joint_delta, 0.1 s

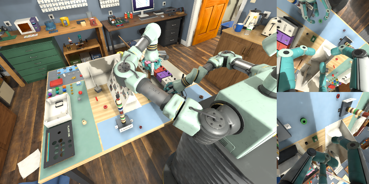R joints 78 21 -94 124 63 -78 84, 449 79 193, 41 50 -76, 50 57 65, 50, tips 0 28 102, 31 17 147, -30 17 146. L joints 101 31 -80 89 149 -134 85, 525 162 370, 0 0 -100, -91 42 0, 44, tips 0 31 132, 26 -15 132, -26 -15 132. Torso joints 415. Base. Camera -75 504 857, 66 -27 -70, -42 -91 -5

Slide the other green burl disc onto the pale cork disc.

R408495475458390513496499t500500500i500499500m500500501 Lt500500500i500500500m500500500 B500500500
